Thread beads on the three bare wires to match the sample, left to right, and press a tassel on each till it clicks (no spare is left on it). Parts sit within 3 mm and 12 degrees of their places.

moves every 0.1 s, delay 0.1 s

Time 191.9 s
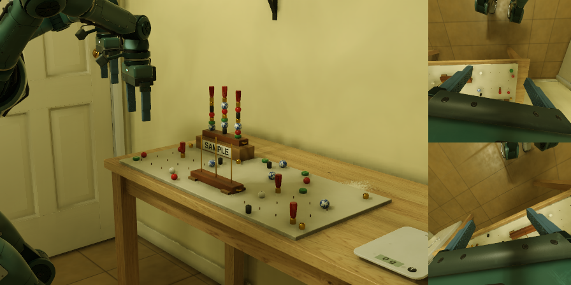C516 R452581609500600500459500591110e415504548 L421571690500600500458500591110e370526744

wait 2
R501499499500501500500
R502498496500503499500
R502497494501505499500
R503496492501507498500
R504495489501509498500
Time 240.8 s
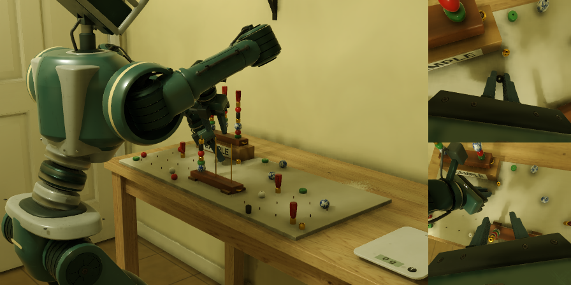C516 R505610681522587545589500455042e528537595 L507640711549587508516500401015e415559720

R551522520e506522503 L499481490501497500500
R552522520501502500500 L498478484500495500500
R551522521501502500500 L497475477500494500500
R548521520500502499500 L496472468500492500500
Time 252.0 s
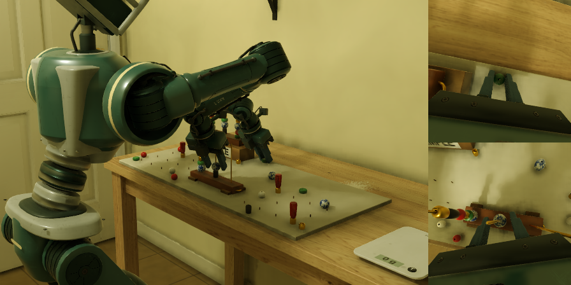C516 R502633661526587543586500449042e533546592 L545643717539587532563500423023e453571695

hold
R499495499500499500500 L500497500
R497485497500498500500 L500491500
R495473493500495500500 L498483498500501500500
R494464490500493500500e500473481 L494477493500502500500
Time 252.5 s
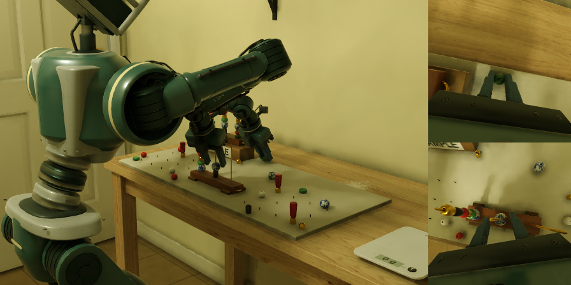C516 R501629660525587544587500451042e533544590 L545641717539587532563500423023e453570696

R495458485500491500500e500469472 L489474486500503500500
R498454479500489500500e501469460 L484475479500505500500
R505459470499487500500 L479477474500506500500
R515470461499486500500 L477477471500506500500
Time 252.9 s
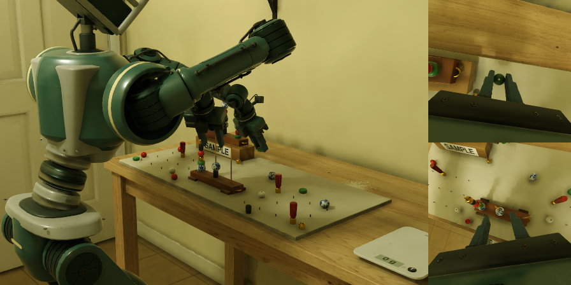C516 R500611653518586547593500464042e534532578 L539631711541586530559500419023e448561701

R524485454499485501500 L475478468500507500500
R530501453500485501500e506519418 L474479467499508501500e482475510
R532512454500484500500e500528421 L472479465499508501500
R532518456500484500500e495541425 L472479465500508500500
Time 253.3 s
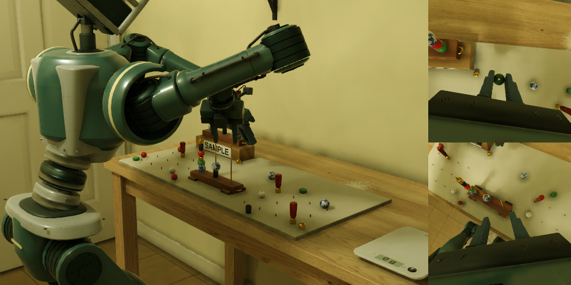C516 R510606635508586550599500484042e537533547 L528622697544586525550500414023e440550707

R532520457500484500500e489552429 L472479465500509500500
R534521457499484500500e482549438 L472479465500509501500
R534521456499483499500e476542448 L473479465499508501500
R534520457499483499500e474531456 L473480466499508500500
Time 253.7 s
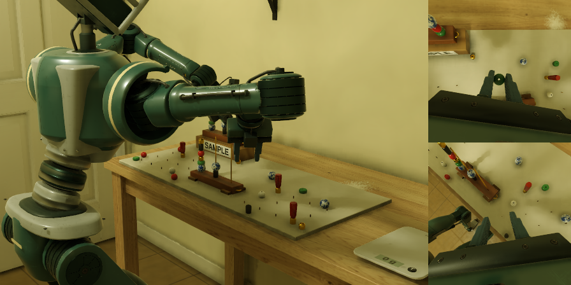C516 R525615614494586550599500510042e529556513 L515612681546586519538500408023e431539709

R534520456499484500500 L474481468500507500500
R534520457500484500500 L476483470500507501500
R533521457500485499500 L478484472500506501500
R532521457500486499500 L480488474500505500500
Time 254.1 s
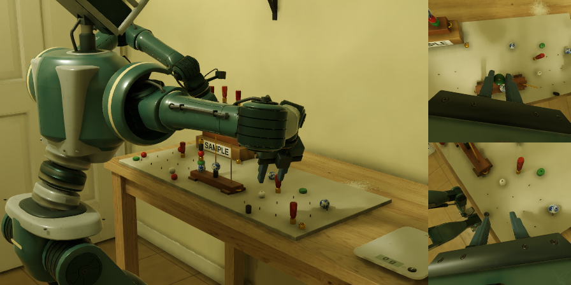C516 R539624596484586548595500532042e520564501 L505605669548587515529500404023e427534709

R531521460499487499500 L482493477499504500500e498490496
R528521465499489500500 L486498482
R522520473499491500500 L491503489500502500500
R515517481500494500500 L496507495500501500500
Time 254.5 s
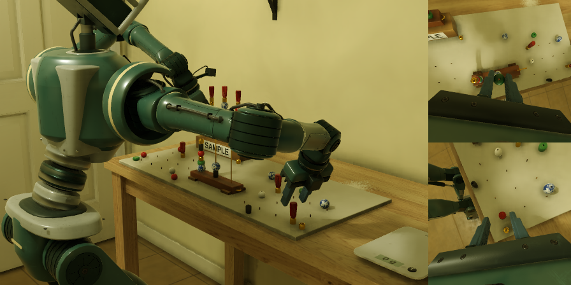C516 R550632581476586545589500546042e519565500 L499603661549586513525500403023e427531708

R508512489500496499500 L499507499
R503506496
hold
hold
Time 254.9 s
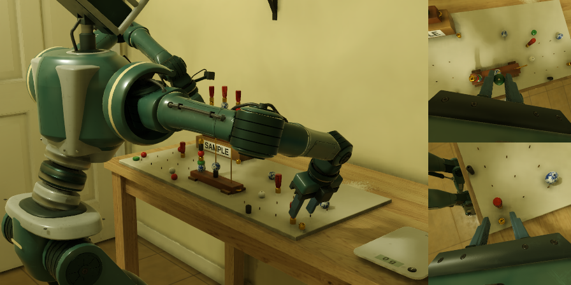C516 R553636579475586544587500549042e519565500 L499605661549587512525500403023e427532708

R500500500
R500500500500500500489 L504500500
R500501500 L510501501
R500503500 L512502502
R500505500 L509502502
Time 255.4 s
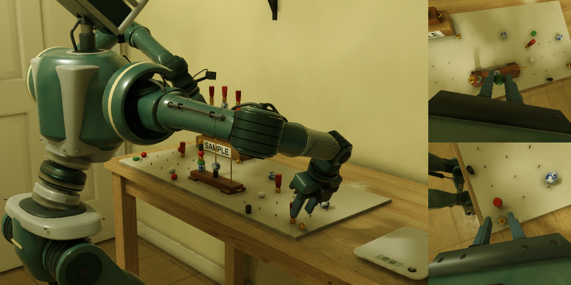C516 R552636579476586544587500549031e519565501 L500605661549587512525500403023e428533708

R500505500 L505503501
R500505500 L502503500
R501506500 L500505500
R500507500 L500506500
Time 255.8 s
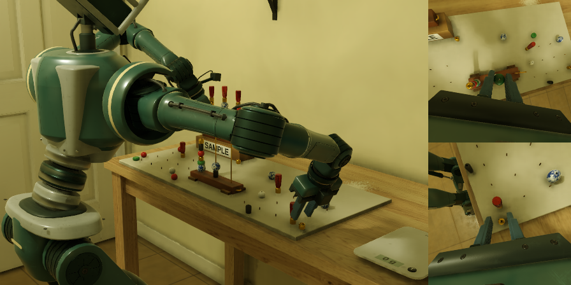C516 R552638579475586544587500549031e520565501 L503606661549587512525500403023e430534707

R500507500 L500510500
R500507500 L500514500
R500507500 L499522499
R500506500 L499530499e510514500
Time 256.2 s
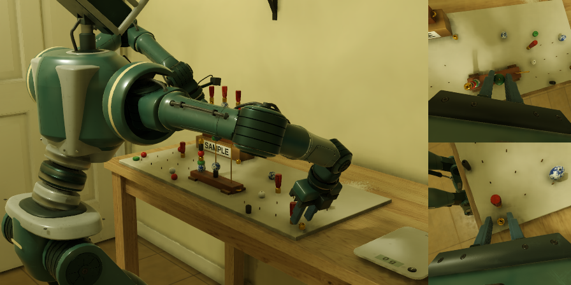C516 R553640579475586544587500549031e521565502 L503610661549587512525500403023e431536708

R500506500 L500533500
R500505500 L500529500
R500504500 L500523499
R500503500 L500515499
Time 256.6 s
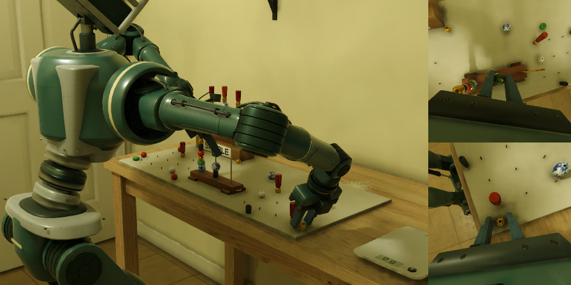C516 R553643579475586544587500549031e521565503 L503623661549587512525500403023e435543708

L500507499
L500502500
hold
hold
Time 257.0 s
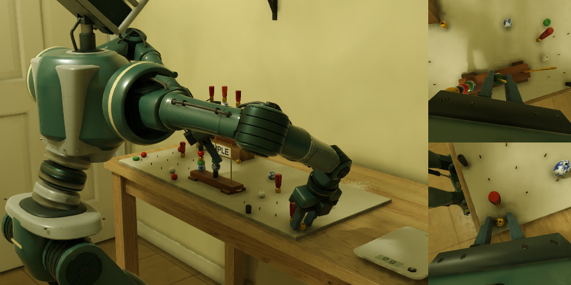C516 R553644579475586544587500549031e522565503 L503627661549586512525500403023e436546708

R500500500500500500479 L500500500500500500516
hold
hold
hold
hold
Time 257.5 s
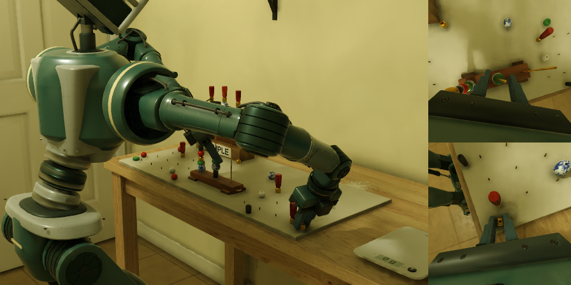C516 R553644579476586544587500549015e522565503 L503627661549586512525500403039e436546708

hold
R500497500 L498496499
R500491500 L495488499500499500500
R499481501500502500500 L490479499500498500500e492482499
R498470504500505500500 L486472499500496500500
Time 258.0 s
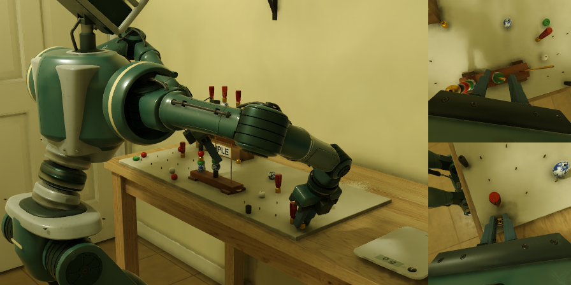C516 R553642579475587544587500549015e521565502 L502625661549586513525500403039e436545708

R494462510500507500500 L481468502500495500500
R488456521500510500500 L477466507500494500500
R480459531500513500500 L471470516500493500500
R474466539500515500500 L466478526500492501500e457486513
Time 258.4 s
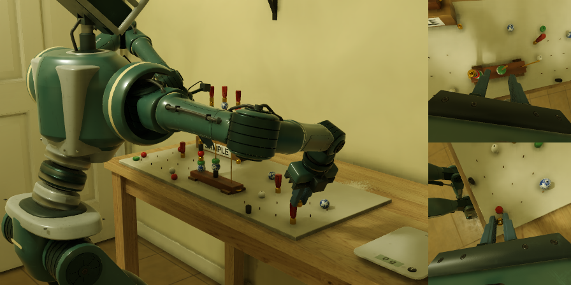C516 R549625585481587546592500538015e517565499 L493610663548586516533500405039e424534711

R471475544500515501500 L464490535500492501500e450495516
R470482547500516501500 L465502541500491500500e448506517
R469487549501517500500 L465512545500490500500e447516516
R468489549501517500500 L466517547501489501500e448521514
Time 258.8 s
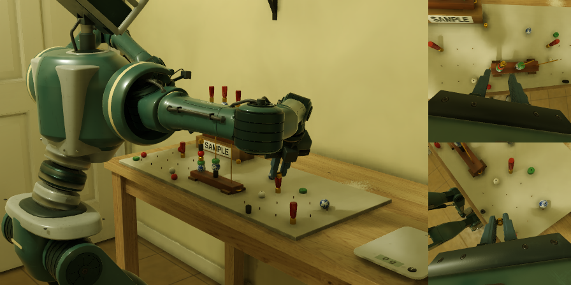C516 R539616600490587548598500520015e521563503 L480607675546586521542499409039e408534716

R468489548501517500500 L467519548501489501500e447526510
R468489547500517501500e530484550 L468520548500489500500e443534507
R468489547500517501500e529483559 L468520547500490500500e441540502
R468490548501517501500e525480568 L468520547501490501500e445538496
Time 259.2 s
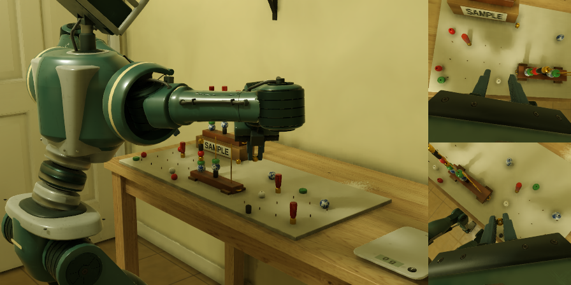C516 R526612620502587550600499496015e533556519 L467614694542587527556499417039e385545720

R469490548501517500500e518478575 L469519546501490501500
R469490547500516500500e510479579 L470518544501490500500
R470490546500515500500e502482577 L471518541500491500500
R471490544501513500500e495485571 L473518539500493500500
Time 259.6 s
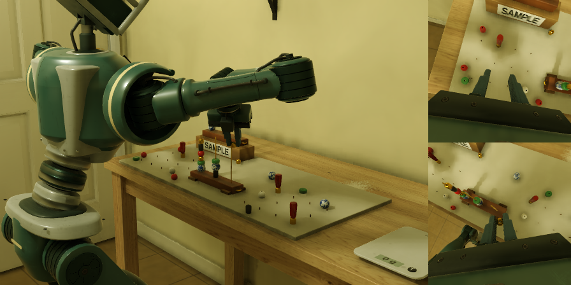C516 R513608640513587548596500473015e541548550 L454622713537587533567500426039e364558717

R474492538501510500500e490488560 L476517536501494500500
R480493530500508500500 L479517531501494500500
R487497520500505500500 L483516524500495500500
R494503509 L487516517500497500500
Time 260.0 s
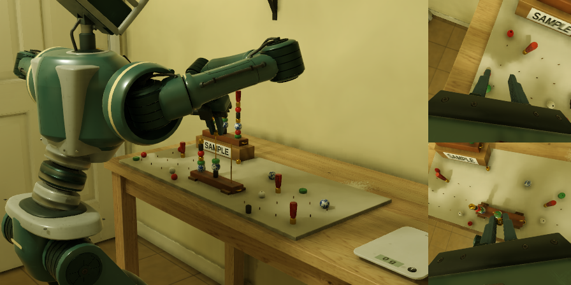C516 R502604656521587545591500459015e538542575 L444630728534586537574500432039e353563712

R499506501 L492512510500498500500
hold
hold
hold
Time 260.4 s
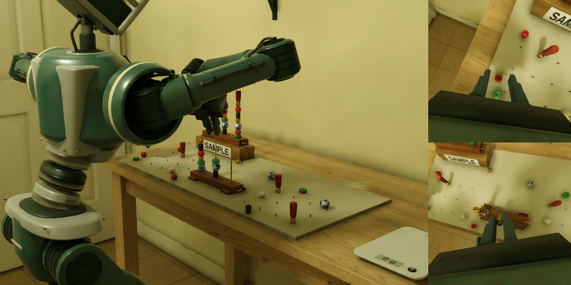C516 R501605659521587545590500457015e537543579 L440635733533587538576499435039e350565710

R502500505 L501501500
R505500510 L502502500
R505502509 L501504500
R503502505 L501505500
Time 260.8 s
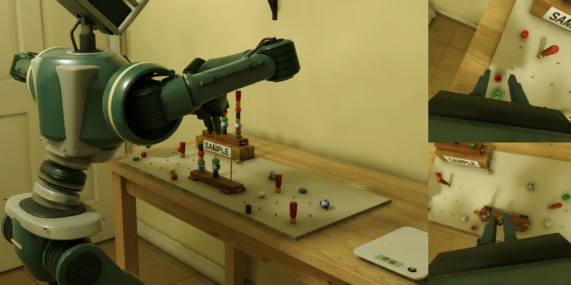C516 R502606661521587545590500457015e537543580 L441635733533586538576500435039e351565711

R501503502 L501506499
R500504501 L501507499
R500506500 L500507500
R499507500 L500507500
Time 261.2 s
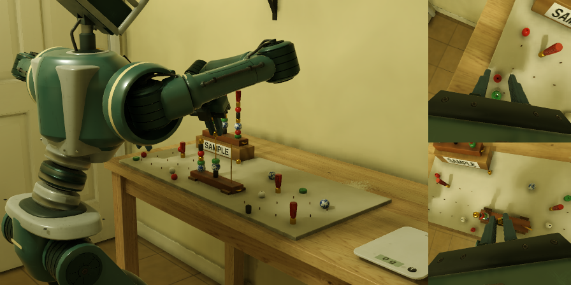C516 R502607662522587545590500457015e537544580 L441638733533587538576500435039e352564711

R499511500 L500507500
R500515500 L500508500
R500522500 L500507500e502503501
R500527500e501514506 L500507499e501503501
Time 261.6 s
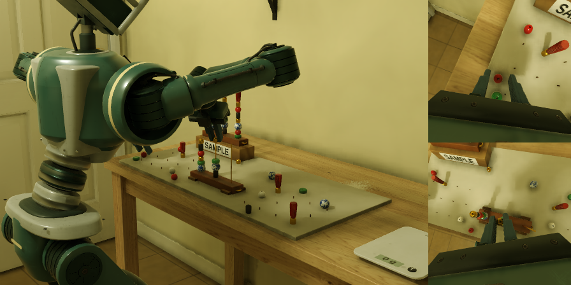C516 R502612662522587545590500457015e537547581 L441641733533587538576500435039e353565712

R500527500e501513505 L500506500e501502500
R500522500e501511504 L500505500
R500516500 L500504500
R500509500 L500503500
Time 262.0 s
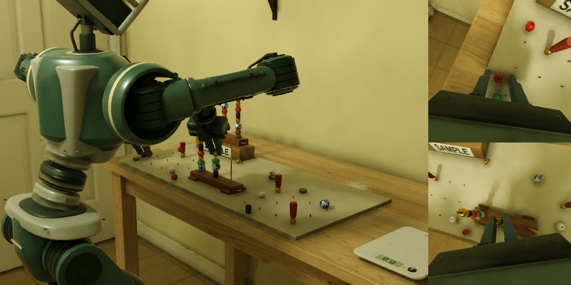C516 R502623662521587545590500457015e538552583 L441643733533586538576500435039e354565713

R500504500
hold
hold
L499500500
L498499500
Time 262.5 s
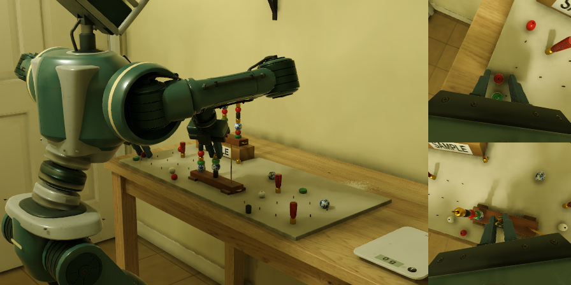C516 R502624662522587545590500457015e538554584 L441644733533586538576500435039e355565713

hold
hold
hold
R500500500500500500527 L500500500500500500477
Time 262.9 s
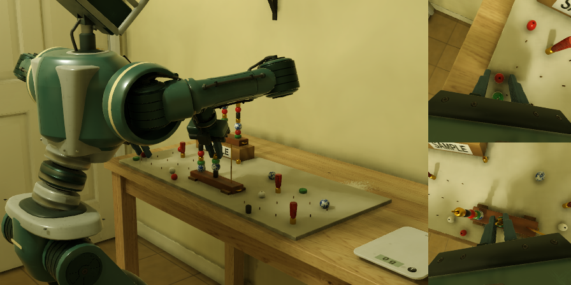C516 R502624662522587545590500457015e538554584 L440643733533586538576500435039e354565712

hold
hold
hold
hold
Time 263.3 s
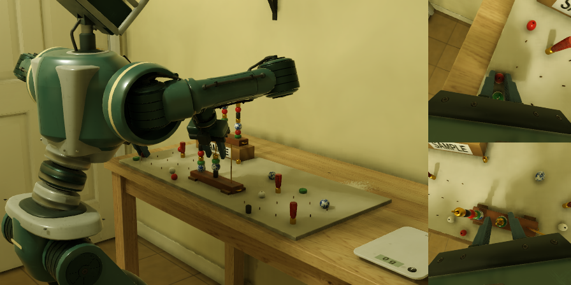C516 R502624662522587545590500457040e538554584 L440643733533586538576500435020e354565712

hold
R500497500 L500497500500500500495
R500491500 L501491500
R501485500 L504483496500501500500
R501480500500501500500 L509476489500503500500
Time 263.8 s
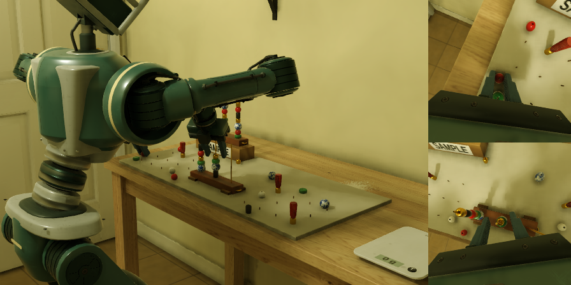C516 R502623662521587545590500457042e538553584 L440642733533586538576500435020e353565712

R504476501 L516473481500505500500
R507473501500501500500 L523474473500506500500
R514475503500501500500 L528477466500508500500
R522480505500501500500e501488488 L531478462500509500500
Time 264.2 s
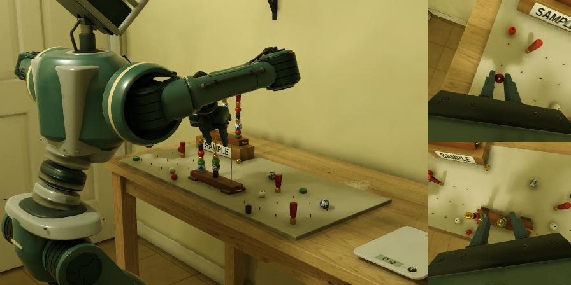C516 R504612662522587545590500456042e538547580 L448630724536586535571500429020e358563715

R530487507500502500500 L534479460500510500500
R534495508 L536479457500511500500
R536502509500501500500 L536479456499512500500
R537505509500501500500 L536479455499512500500e551482510
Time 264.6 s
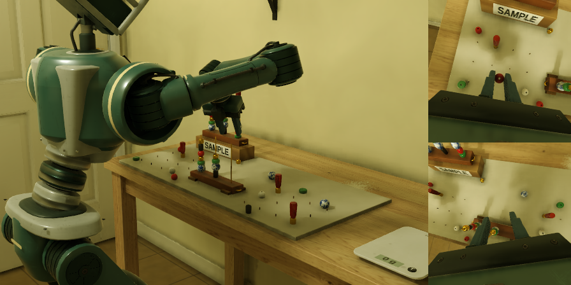C516 R515607665523587544589500454042e539546576 L460623709540586531561500421020e370560720

R537507508500502500500 L536479455499512500500e554480506
R537509508 L536479455500512500500e555480502
R535512508 L535480457500511500500e553484498
R533515508501501500500 L534480458500511499500e550484494
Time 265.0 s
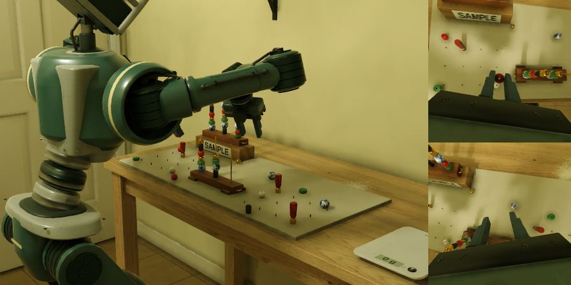C516 R530610668523587544588500453042e540549574 L475614690544587523547500412020e392552722

R528521506500502500500 L533481459499510499500e547484490
R523525505500502499500 L531483461499509500500e544485488
R515528504 L528485464499508500500e540488486
R510530503 L526487467500507499500e535490486
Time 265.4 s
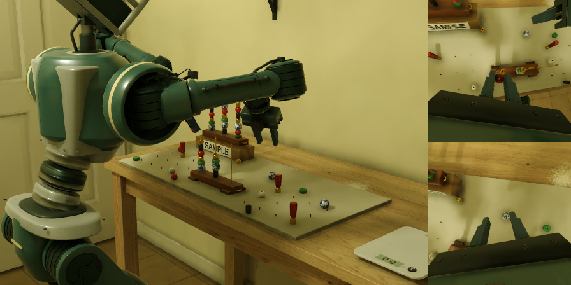C516 R542618671524587543587500451042e541554575 L488606674547587517534500406020e413546719

R505528502501501500500 L522493472500506499500e530494487
R502526500 L518499478500504500500
R500522500500501500500 L511504486499503500500
R500518500 L505507494
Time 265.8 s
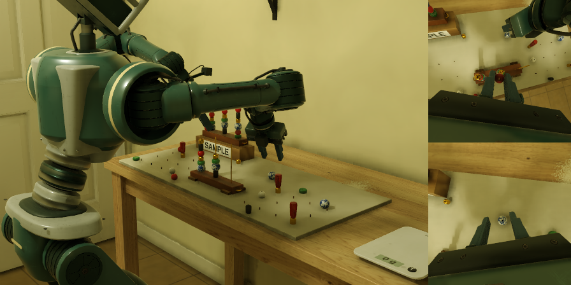C516 R545630672525587543586500450042e541561577 L498603662548587513526500403020e426543713

R500511500 L501506499
hold
R499501500
hold
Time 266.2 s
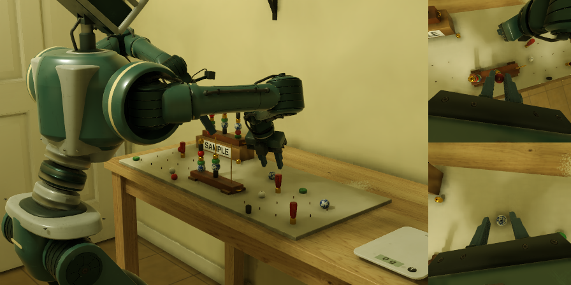C516 R545635672525587543586500449042e541563578 L499605660549587512524499403020e428544712

hold
R500500500
hold
R501501500 L505500502
R501503500 L510501503
R501505500 L510502503
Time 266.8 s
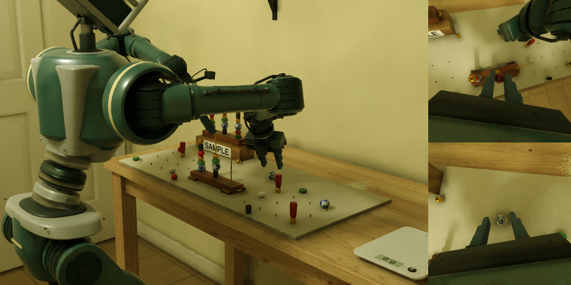C516 R545635672525587543586500449042e541564578 L499605660549587512525500403020e428544712

R501505500 L506502502
R501506500 L502503501
R500507500 L501504500
R500508500 L500505500
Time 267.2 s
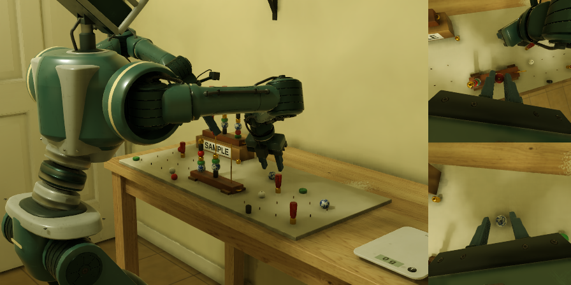C516 R545638672525587543586500449042e541565578 L502606661549587512525500403020e429545712

R500508500 L500507500
R500508500 L500512500
R500507500 L500519499
R500507500 L500524500e506510498
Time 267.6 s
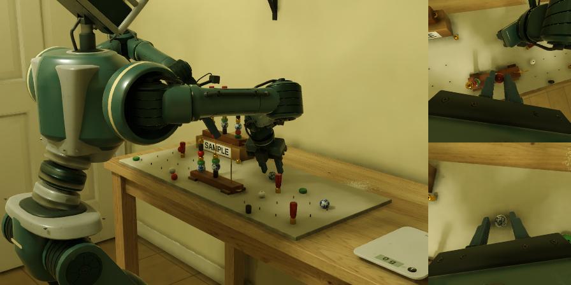C516 R545641672525587543586500449042e540567579 L502609661549587512525499403020e430547712

R500506500e499500503 L499526500
R500505500 L500519500
R500503500 L500511500
L500506500
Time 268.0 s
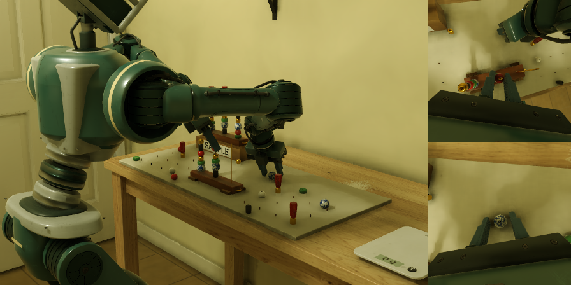C516 R545643672525587543586500449042e540567579 L502618661549587512525500403020e432551712

hold
hold
hold
R501500500500500500479 L500499500500500500516
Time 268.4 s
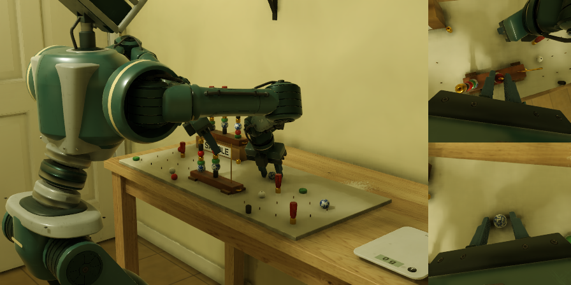C516 R545644672525587543586500449042e540568579 L502620661549587512525500403020e432552712

hold
R500500500 L500500500
hold
R500499500 L499499500
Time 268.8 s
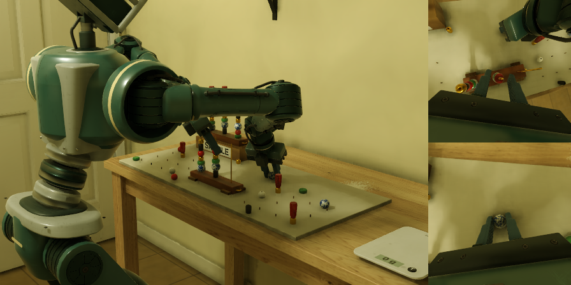C516 R545644672525587543586500449025e540568579 L502620661549587512525500403036e432552712

R500494500 L496491500
R500487500 L491481501
R498479500 L485473506
R496474499 L481470512500499500500
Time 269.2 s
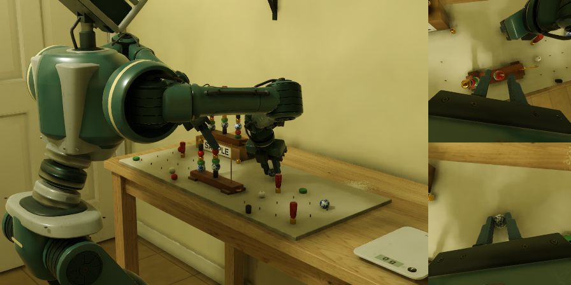C516 R545640672525587543586500449025e540566579 L500615662549587512525500403036e430550713

R491471497500499500500 L479474526
R486470495 L478483539501499501500e453493515
R479470494500499500500 L479496549501498501500e447501516
R474471492500498500500 L482506554e447508513
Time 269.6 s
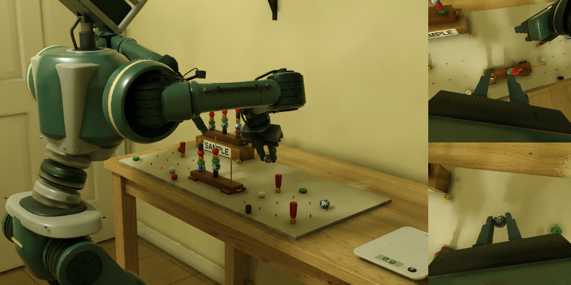C516 R541628670525586544587500450025e541560576 L491605674548587513526500403036e415545718

R470474490 L484513557500498500500e448513510
R468476490500498500500 L486515557
R467478489e498483499 L486516556500498500500
R466479489499498501500 L486517557
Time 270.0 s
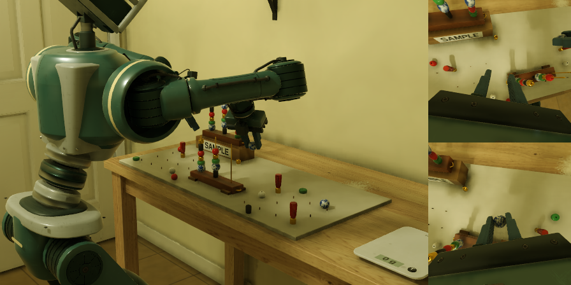C516 R528617666524586545588500453025e541554574 L485611697548587514528499404036e394550722

R466479489499498501500 L486516557501498500500
R466479490 L486517556
R468480490500498500500 L487517555
R470483490 L487517555500498501500e487507498
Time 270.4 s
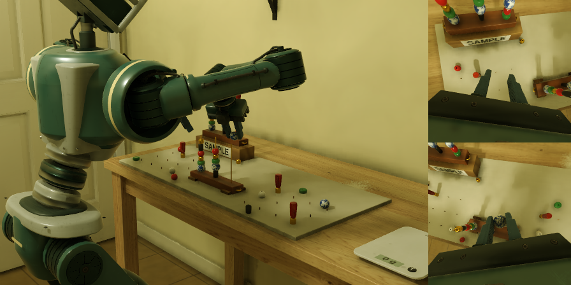C516 R514608662523587545589500454025e540548574 L479617720548586515530500405036e381556722

R472485491 L487518553e490503498
R475489492500499500500e495488507 L488520549
R480495493 L489523542501499500500
R485500495 L491525534
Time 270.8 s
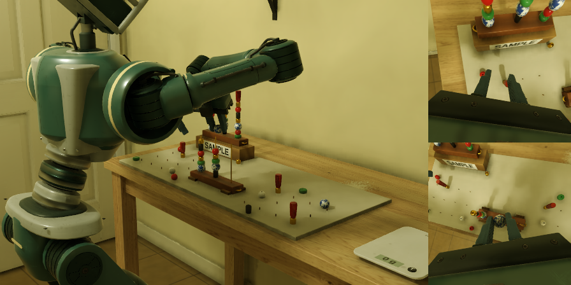C516 R503603658522586545590500456025e538543576 L474625741547587515532500405036e377558721

R491506498 L494524521500499500500
R497507500 L498519511
R500505500 L499511504
hold
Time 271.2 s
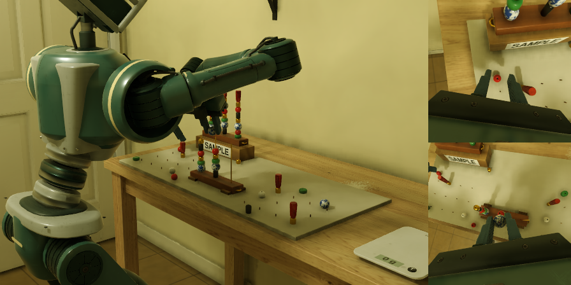C516 R500605657522587545590500456025e538543578 L472634749547587516533500406036e378561722

L500500500
hold
R500501501
R503501506
R506501512
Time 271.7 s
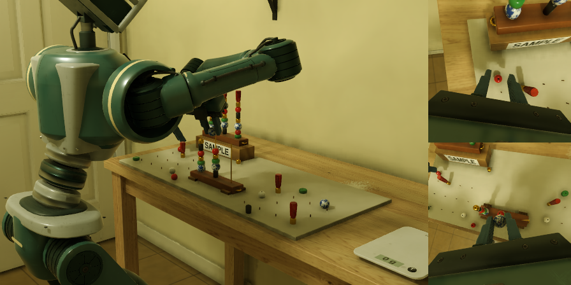C516 R500605657522587545590500456025e538543578 L472635750547587516533500406036e379561722

R505501511
R503502507
R502503503
R501504501
